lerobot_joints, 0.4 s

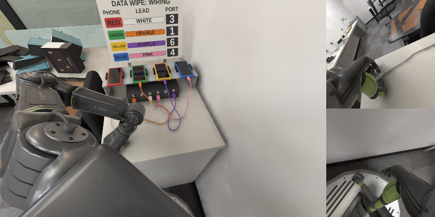R joints -17 3 -2 26 28 0 65, 43 -219 411, 13 57 -81, 9 -82 -57, 96, tips 15 -12 123, 21 106 124, 4 106 125, -13 107 122, -28 104 102. L joints 42 78 -77 135 -102 104 34, 161 350 876, 0 -1 -100, 90 -44 0, 14, tips 17 -26 107, 17 -67 107, 6 -43 74, -10 -40 66, -22 -39 59. Torso joints 469. Base. Head 37 50. Camera 81 48 1434, 52 38 -77, 60 -80 0
{"right_j1.pos": -16.6, "right_j2.pos": 2.9, "right_j3.pos": -1.7, "right_j4.pos": 25.6, "right_j5.pos": 27.8, "right_j6.pos": 0.0, "right_j7.pos": 64.8, "right_grip.pos": 100, "right_thumb_x.pos": 15.0, "right_thumb_y.pos": -12.1, "right_thumb_z.pos": 123.1, "right_index_x.pos": 21.1, "right_index_y.pos": 105.7, "right_index_z.pos": 124.2, "right_middle_x.pos": 4.0, "right_middle_y.pos": 106.4, "right_middle_z.pos": 125.3, "right_ring_x.pos": -12.5, "right_ring_y.pos": 106.7, "right_ring_z.pos": 121.6, "right_little_x.pos": -28.1, "right_little_y.pos": 104.4, "right_little_z.pos": 102.2, "left_j1.pos": 41.7, "left_j2.pos": 77.9, "left_j3.pos": -77.5, "left_j4.pos": 135.3, "left_j5.pos": -101.6, "left_j6.pos": 103.8, "left_j7.pos": 34.2, "left_grip.pos": 15, "left_thumb_x.pos": 16.8, "left_thumb_y.pos": -25.7, "left_thumb_z.pos": 106.7, "left_index_x.pos": 17.3, "left_index_y.pos": -66.7, "left_index_z.pos": 107.3, "left_middle_x.pos": 6.4, "left_middle_y.pos": -43.5, "left_middle_z.pos": 73.9, "left_ring_x.pos": -10.0, "left_ring_y.pos": -40.0, "left_ring_z.pos": 66.0, "left_little_x.pos": -21.7, "left_little_y.pos": -39.4, "left_little_z.pos": 59.2, "t1.pos": 469.4, "forward.pos": 0.0, "left.pos": 0.0, "turn_left.pos": 0.0, "pan.pos": 36.6, "tilt.pos": 50.0}

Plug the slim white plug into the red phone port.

{"right_j1.pos": -16.6, "right_j2.pos": 2.9, "right_j3.pos": -1.6, "right_j4.pos": 25.6, "right_j5.pos": 27.8, "right_j6.pos": 0.0, "right_j7.pos": 64.8, "right_grip.pos": 100, "right_thumb_x.pos": 14.9, "right_thumb_y.pos": -12.0, "right_thumb_z.pos": 123.1, "right_index_x.pos": 21.1, "right_index_y.pos": 105.6, "right_index_z.pos": 124.3, "right_middle_x.pos": 3.9, "right_middle_y.pos": 106.3, "right_middle_z.pos": 125.3, "right_ring_x.pos": -12.6, "right_ring_y.pos": 106.7, "right_ring_z.pos": 121.6, "right_little_x.pos": -28.1, "right_little_y.pos": 104.3, "right_little_z.pos": 102.2, "left_j1.pos": 41.5, "left_j2.pos": 77.8, "left_j3.pos": -77.6, "left_j4.pos": 135.1, "left_j5.pos": -101.9, "left_j6.pos": 103.6, "left_j7.pos": 34.1, "left_grip.pos": 0, "left_thumb_x.pos": 18.8, "left_thumb_y.pos": -40.0, "left_thumb_z.pos": 101.2, "left_index_x.pos": 20.1, "left_index_y.pos": -52.8, "left_index_z.pos": 101.8, "left_middle_x.pos": 6.4, "left_middle_y.pos": -43.5, "left_middle_z.pos": 69.8, "left_ring_x.pos": -10.0, "left_ring_y.pos": -40.0, "left_ring_z.pos": 62.0, "left_little_x.pos": -20.5, "left_little_y.pos": -39.4, "left_little_z.pos": 56.1, "t1.pos": 469.4, "forward.pos": 0.1, "left.pos": 0.1, "turn_left.pos": 0.0, "pan.pos": 36.6, "tilt.pos": 50.0}
